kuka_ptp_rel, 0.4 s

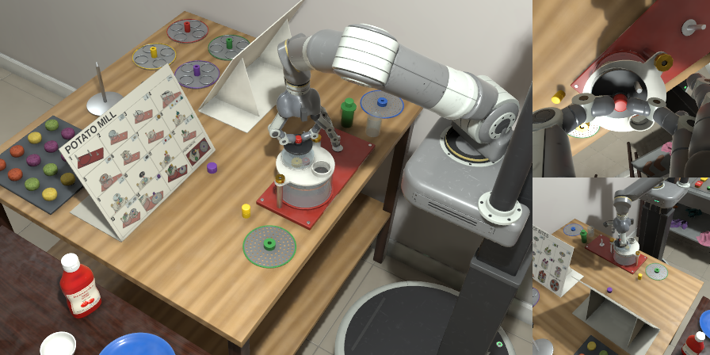R joints -61 52 -66 122 44 64 74, 492 51 168, -4 -2 -100, -70 -72 4, 13, tips 0 -20 157, 30 95 175, 0 16 159, -30 95 176. Torso joints 893. Camera -149 1188 1373, 38 -58 -72, -84 -55 0

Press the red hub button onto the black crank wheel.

PTP_REL {A1 0.20, A2 0.27, A3 0.35, A4 -0.01, A5 0.46, A6 -0.24, A7 -0.12}
GRIP(0.0)
